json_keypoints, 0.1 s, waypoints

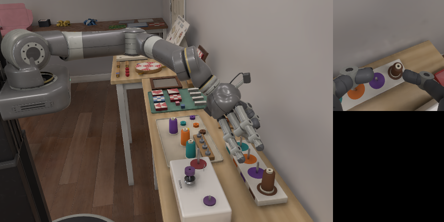R 671 -379 1041, 59 -45 -67, -59 -81 3, 46, tips 0 -36 157, 30 123 158, 0 34 160, -30 122 158. Base. Camera 240 -997 1485, 23 86 -46, 96 -28 -4
{"arm": {"points": [600.8, -324.4, 1121.4, 691.0, -352.2, 1040.1, 651.6, -405.8, 1042.0], "thumb": [0.0, -36.2, 157.4], "index": [30.3, 122.9, 158.3], "middle": [0.0, 33.6, 160.0], "ring": [-30.3, 122.3, 158.4]}, "base": [0.0, 0.0, 0.000]}

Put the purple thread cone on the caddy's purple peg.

{"arm": {"points": [575.0, -252.6, 1122.0, 664.8, -280.5, 1040.3, 625.4, -334.1, 1042.4], "thumb": [0.0, -36.6, 157.6], "index": [30.3, 123.7, 157.5], "middle": [0.0, 33.7, 159.9], "ring": [-30.3, 123.4, 157.3]}, "base": [0.2, 0.0, 0.000]}
